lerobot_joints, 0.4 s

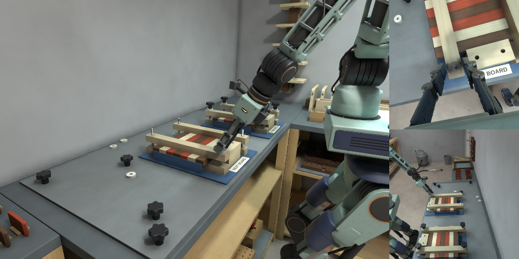R joints -96 33 -52 134 -9 9 69, 390 240 115, 51 -8 -86, -14 -99 1, 39. Torso joints 365. Base. Camera 182 914 401, 39 -86 -32, -91 -41 0
{"j1.pos": -96.3, "j2.pos": 33.2, "j3.pos": -52.1, "j4.pos": 133.7, "j5.pos": -8.8, "j6.pos": 8.9, "j7.pos": 69.1, "grip.pos": 28, "t1.pos": 365.2, "forward.pos": 0.0, "left.pos": 0.0, "turn_left.pos": 0.0}

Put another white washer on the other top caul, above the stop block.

{"j1.pos": -102.6, "j2.pos": 26.9, "j3.pos": -59.4, "j4.pos": 132.8, "j5.pos": -11.4, "j6.pos": 16.1, "j7.pos": 68.0, "grip.pos": 28, "t1.pos": 365.2, "forward.pos": 0.0, "left.pos": 0.0, "turn_left.pos": 0.0}
